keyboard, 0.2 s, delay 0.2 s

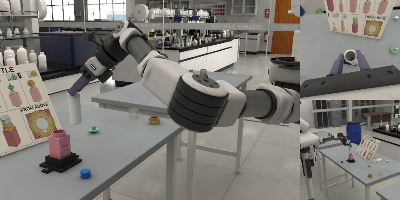R -217 198 896, -71 70 11, 16 1 99, 37. Base. Camera 428, 0 25 97, 100 0 0

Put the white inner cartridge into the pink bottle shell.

> a14 f8 s6 x10
